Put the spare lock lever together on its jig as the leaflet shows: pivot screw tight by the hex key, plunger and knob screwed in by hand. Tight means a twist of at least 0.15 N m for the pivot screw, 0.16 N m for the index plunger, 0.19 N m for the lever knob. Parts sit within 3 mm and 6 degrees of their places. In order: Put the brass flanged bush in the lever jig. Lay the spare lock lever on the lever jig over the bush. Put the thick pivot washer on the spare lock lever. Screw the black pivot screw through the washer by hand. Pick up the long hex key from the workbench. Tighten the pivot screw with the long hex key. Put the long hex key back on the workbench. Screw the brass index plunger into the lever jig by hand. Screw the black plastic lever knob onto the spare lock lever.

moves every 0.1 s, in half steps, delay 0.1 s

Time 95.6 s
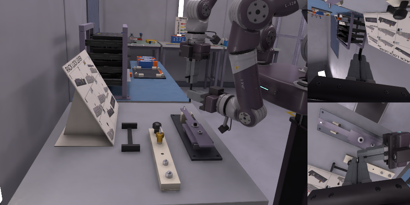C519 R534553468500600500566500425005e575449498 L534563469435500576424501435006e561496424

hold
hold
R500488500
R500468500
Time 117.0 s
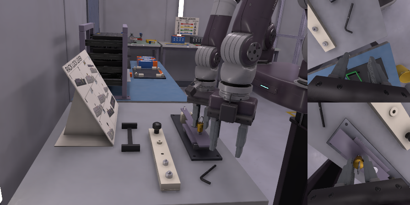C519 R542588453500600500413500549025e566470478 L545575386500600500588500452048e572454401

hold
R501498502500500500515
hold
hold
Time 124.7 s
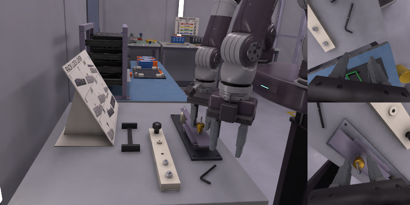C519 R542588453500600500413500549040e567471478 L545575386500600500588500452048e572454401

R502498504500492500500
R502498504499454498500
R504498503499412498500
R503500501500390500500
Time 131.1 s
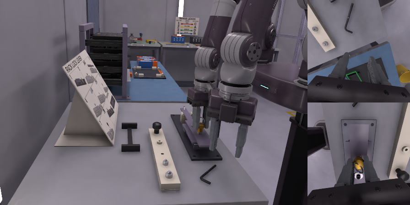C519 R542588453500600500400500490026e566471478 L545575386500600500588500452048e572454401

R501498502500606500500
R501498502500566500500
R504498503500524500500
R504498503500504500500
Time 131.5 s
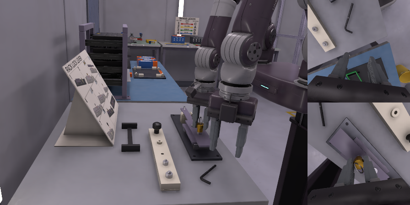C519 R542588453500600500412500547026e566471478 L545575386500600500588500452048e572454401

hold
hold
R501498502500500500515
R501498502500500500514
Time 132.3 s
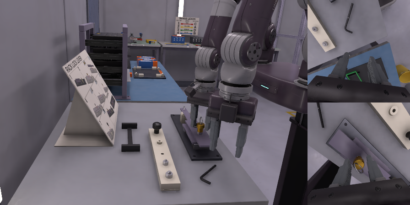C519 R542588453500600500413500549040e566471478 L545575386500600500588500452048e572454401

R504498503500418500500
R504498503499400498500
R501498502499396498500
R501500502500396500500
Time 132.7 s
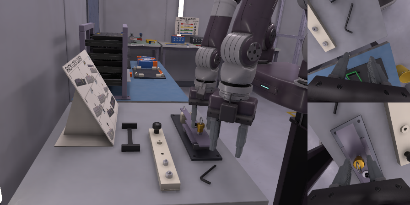C519 R542588453500600500400500502040e566470478 L545575386500600500588500452048e572454401

R501500502500396500500
R502498504499396498500
R502498504497398499500
R501498502497398499500
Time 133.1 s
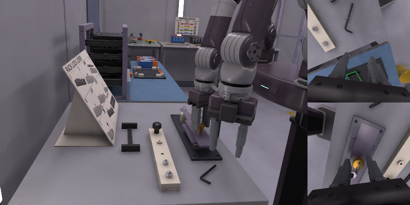C519 R542588453500600500427500432040e566471478 L545575386500600500588500452048e572454401

R503498501500396500500
R503498501500396500500
R501498502500396500500
R501498502500396500500
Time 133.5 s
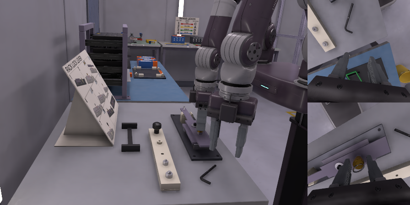C519 R542588453500600500494500400040e566471478 L545575386500600500588500452048e572454401

R502498504499396498500
R502500504499396498500
R501500502500398500500
R503498501500398500500
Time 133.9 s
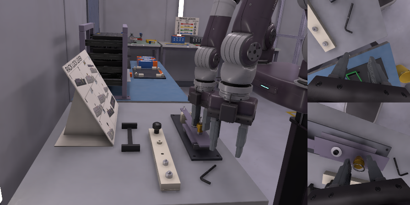C519 R542588453500600500565500424040e566471478 L545575386500600500588500452048e572454401

R503498501500404500500
R502498504498438501500
hold
R501498502500496500500
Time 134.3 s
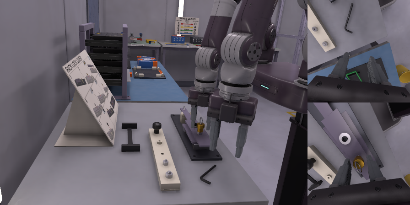C519 R542588453500600500598500479040e566470478 L545575386500600500588500452048e572454401

R501498502500500500460
hold
hold
hold
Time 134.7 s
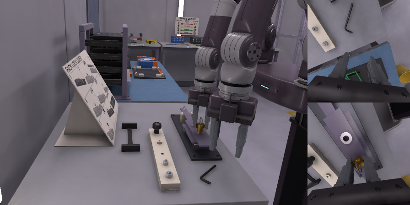C519 R542588453500600500598500479026e566470478 L545575386500600500588500452048e572454401

R501500502500508500500
R501500502500542500500
R503500501500580500500
R504498503500600500500
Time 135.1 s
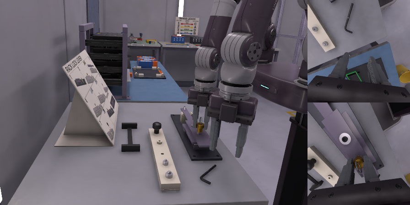C519 R542588453500600500594500467025e566471478 L545575386500600500588500452048e572454401

R504498503500602500500
R503498501500602500500
R503498501500602500500
R501498502500604500500
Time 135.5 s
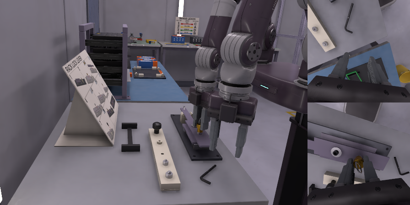C519 R542588453500600500547500412025e566471478 L545575386500600500588500452048e572454401

R501498502500604500500
R501498502500602500500
R503498501500602500500
R504498503500602500500
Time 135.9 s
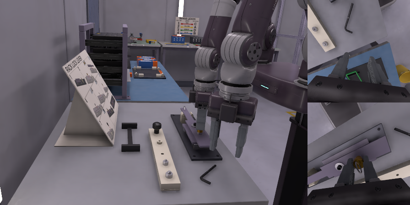C519 R542588453500600500465500406025e566471478 L545575386500600500588500452048e572454401

R504498503501602502500
R503498501500604500500
R501498502500602500500
R501498502500588500500
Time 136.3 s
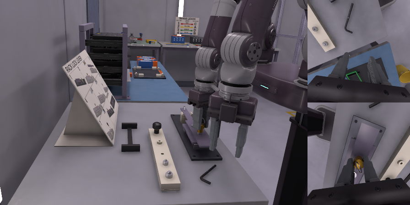C519 R542588453500600500415500448025e566471478 L545575386500600500588500452048e572454401

R501498502500572500500
R504498503500560500500
R504498503500552500500
R503498501500542500500
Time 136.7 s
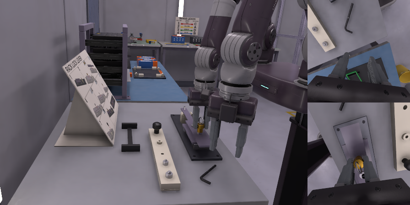C519 R542588453500600500400500501025e566471478 L545575386500600500588500452048e572454401

R501498502500536500500
R501498502500522500500
hold
hold
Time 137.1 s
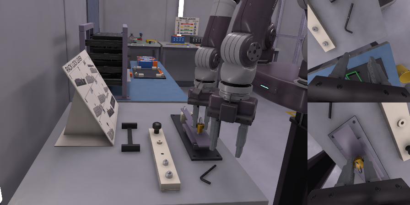C519 R542588453500600500403500525026e566471478 L545575386500600500588500452048e572454401

R504498503500520500500
R504498503500536500500
R504498503500536500500
R504500503500528500500
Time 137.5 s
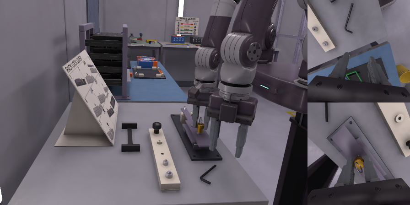C519 R542588453500600500407500537026e566470478 L545575386500600500588500452048e572454401

R504500503500516500500
hold
hold
hold
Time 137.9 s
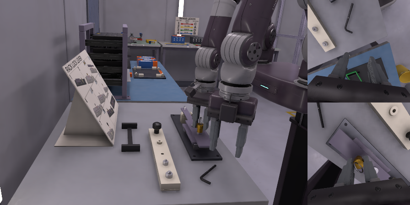C519 R542588453500600500413500549026e566470478 L545575386500600500588500452048e572454401

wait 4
R501498502500500500514
R501498502500500500510
hold
hold
hold
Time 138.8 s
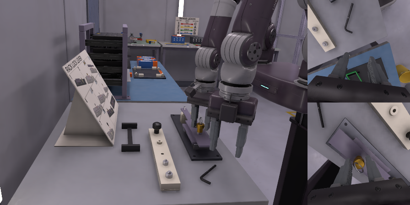C519 R542588453500600500413500549036e566471478 L545575386500600500588500452048e572454401

R501506502500486500500
R503512501500468500500
R504510503500436500500
R502504504499406498500
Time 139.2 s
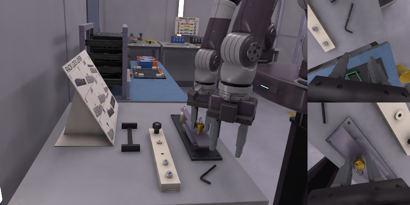C519 R542590453500600500403500525036e565472477 L545575386500600500588500452048e572454401

R502500504499390498500
R501498502500392500500
R503498501498428501500
hold
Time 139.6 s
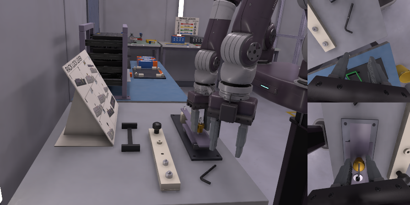C519 R542591453500600500408500460036e565472477 L545575386500600500588500452048e572454401

R502498504500496500500
R502498504500500500464
R501498502
hold
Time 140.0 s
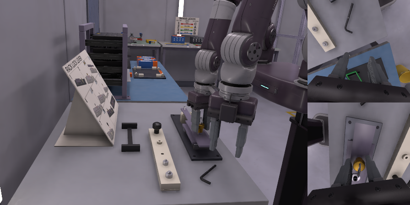C519 R542590453500600500411500455026e565472477 L545575386500600500588500452048e572454401

hold
R501498502500506500500
R501498502500542500500
R501498502500584500500
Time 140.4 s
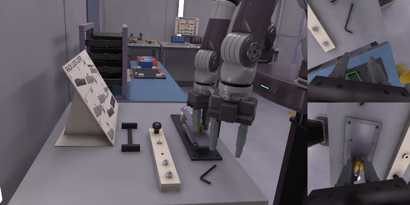C519 R542590453500600500406500466026e565472477 L545575386500600500588500452048e572454401

R502498504500608500500
R504498503501610502500e504504505 Le498500501
R504498503501574502500
hold
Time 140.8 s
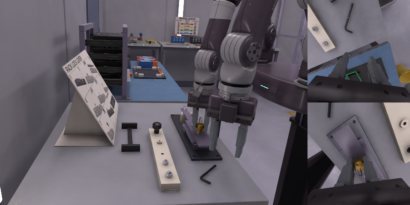C519 R542590453500600500405500530026e566472478 L545575386500600500588500452048e572454401

R504498503500506500500
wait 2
R504494503
R504488503
R501482502
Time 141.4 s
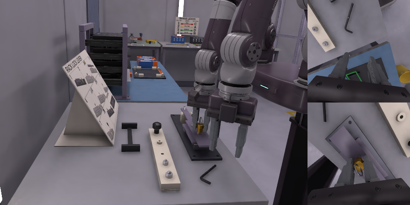C519 R542590453500600500406500535026e566472478 L545575386500600500588500452048e572454401

R501478502500502500500
hold
R500482500
hold
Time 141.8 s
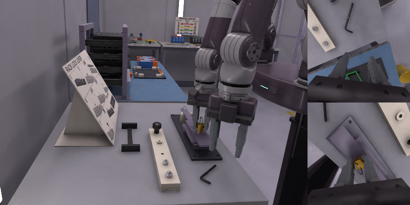C519 R542589453500600500407500536027e567471478 L545575386500600500588500452048e572454401

hold
R500488500498500501514
hold
hold
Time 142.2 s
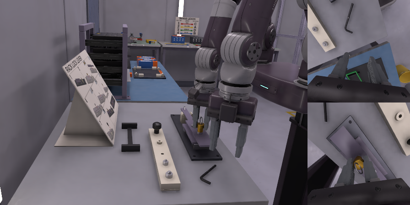C519 R542589453500600500407500536026e567471478 L545574386500600500588500452048e572454401

hold
R503498505
R502482504
R502464504
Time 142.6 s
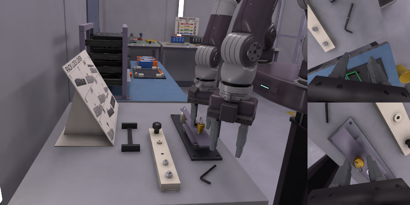C519 R542587453500600500407500536040e567470479 L545575386500600500588500452048e572454401

R504454503
R504452503502500499540
R502442504502500499540
R501434511500500500540 L500498504
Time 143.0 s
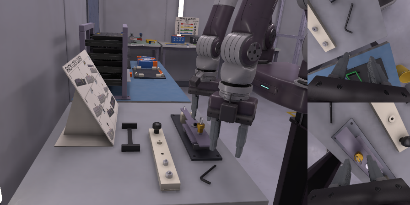C519 R542578453500600500407500536054e570464482 L545575387500600500588500452048e572454401

R497444544 L488496526500492500500
R497466584 L475496554500484500500
R496486606 L464496578500476500500
R495494612 L457498590500470500500
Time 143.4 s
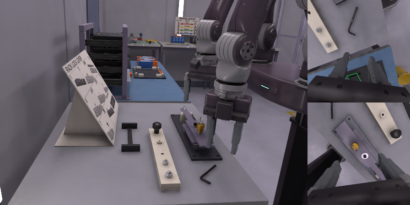C519 R542567465499600499407500536094e574454494 L542574394500600500591500459048e569454407

R495498612502500499500 L454498594501468502500
R496498611 L455498595501470502500
R498498610 L455496595503470501500
R497498613 L455496595503468501500
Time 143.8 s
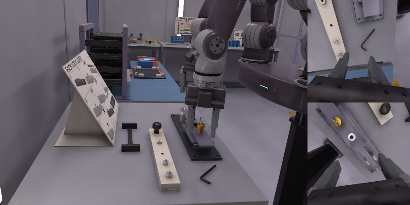C519 R540567485500600499407500536094e575452503 L534574411500600499598500478048e565455417

R496500611 L455498595501468502500
R496500609 L454498596501468502500
R496500611 L454498596503468501500
R495498612 L455498595503470501500
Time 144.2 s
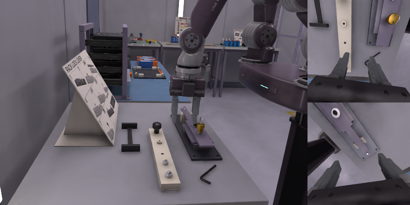C519 R540567508500600499407500536094e575450515 L524574431500600499600500502048e561458429

R496498609 L455498595503470501500
R496498609 L456502593503468501500
R496498609503500501500 L458518587503468501500
R494498610 L459536580501468502500
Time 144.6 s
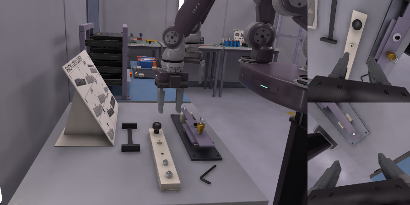C519 R539567532500600499407500536094e575450525 L515574450501600499597499524048e557463440

R496500609 L466544563501472502500
R496500609 L477542545501480502500
R496498609 L489526523503488501500
R495498607 L499510507
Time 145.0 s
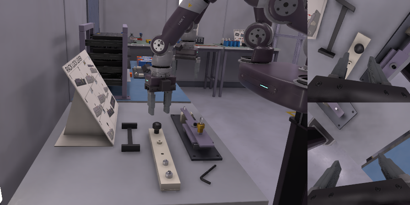C519 R538567555500600499407500536094e573452537 L508583465501600499590500543048e552474449

R497498593502500499500 L502500499
R498498572
R501500542
R501500515
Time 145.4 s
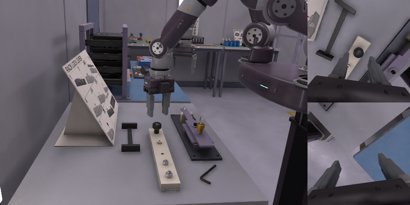C519 R537566575500600499407501536094e572455547 L507584466500600500589500545048e551475449

hold
hold
hold
hold
